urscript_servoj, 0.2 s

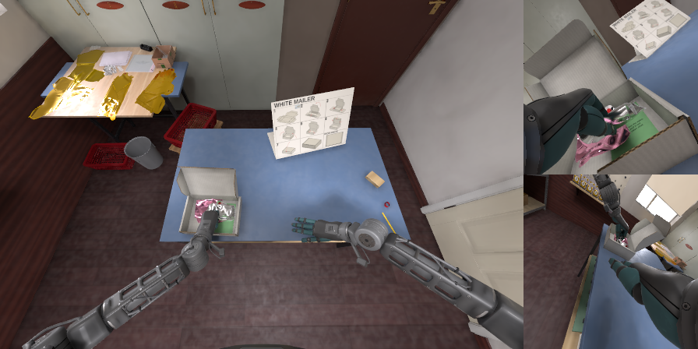R joints -7 68 -34 122 72 -39 -42, 309 -223 879, 0 0 -100, 31 95 0, 28, tips 56 104 75, 27 144 96, 4 150 106, -18 145 97. L joints -10 46 -45 114 -32 -48 78, 390 201 823, 28 0 -96, -96 4 -28, 0, tips 15 -48 124, 15 -63 125, 7 -45 65, -10 -43 57. Torso joints 477. Base. Head 0 64. Camera 222 0 1620, 44 0 -90, 0 -100 0
servoj([-0.1274, 1.1873, -0.6016, 2.1296, 1.2584, -0.6870, -0.7300]) # right
rq_move(180) # right
set_thumb([0.056, 0.104, 0.075]) # right
set_index([0.027, 0.144, 0.096]) # right
set_middle([0.004, 0.150, 0.106]) # right
set_ring([-0.018, 0.145, 0.097]) # right
servoj([-0.1701, 0.8104, -0.7933, 1.9980, -0.5572, -0.8360, 1.3658]) # left
rq_move(255) # left
set_thumb([0.015, -0.048, 0.124]) # left
set_index([0.015, -0.063, 0.125]) # left
set_middle([0.007, -0.045, 0.065]) # left
set_ring([-0.010, -0.043, 0.057]) # left
set_torso([0.477])
set_base([0.000, 0.000, 0.0000])
set_head([-0.0015, 1.1155])

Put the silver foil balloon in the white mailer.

set_middle([0.004, 0.153, 0.102]) # right
servoj([-0.1543, 0.8184, -0.8008, 2.0019, -0.4923, -0.8453, 1.3349]) # left
rq_move(254) # left
set_thumb([0.016, -0.054, 0.122]) # left
set_index([0.016, -0.056, 0.123]) # left
set_middle([0.007, -0.045, 0.064]) # left
